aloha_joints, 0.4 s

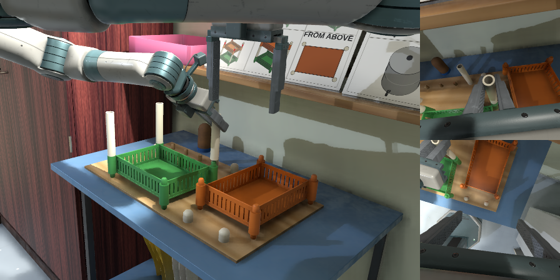R joints 92 66 -82 126 -86 96 -117, 483 -343 1094, 5 0 -100, -5 -100 0, 128. L joints 65 0 -86 91 16 -85 80, 686 -171 958, 75 -14 -64, -18 -98 0, 22. Torso joints 781. Base. Camera -186 -693 1275, 80 50 -34, 55 -84 4
[1.134, -0.007, -1.510, 1.595, 0.272, -1.478, 1.400, 0.17, 1.599, 1.144, -1.424, 2.203, -1.504, 1.682, -2.034, 1.00, 0.781, 0.000, 0.000, 0.000]

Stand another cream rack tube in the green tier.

[1.102, -0.008, -1.526, 1.570, 0.238, -1.449, 1.409, 0.00, 1.599, 1.144, -1.423, 2.203, -1.504, 1.682, -2.034, 1.00, 0.781, 0.000, 0.000, 0.000]
